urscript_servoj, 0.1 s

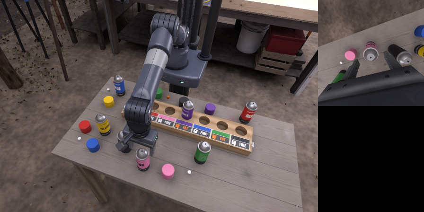R joints -7 63 37 0 80 7, 692 76 150, 0 0 -100, 0 -100 0, 75. Torso joints 554. Base. Camera 1019 262 820, -62 -23 -75, -37 93 2
servoj([-0.1196, 1.0940, 0.6532, -0.0042, 1.3939, 0.1175])
rq_move(82)
set_torso([0.554])
set_base([0.000, 0.000, 0.0000])

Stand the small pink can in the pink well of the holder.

servoj([-0.1209, 1.0963, 0.6613, -0.0042, 1.3835, 0.1189])
set_base([0.000, 0.000, -0.0001])
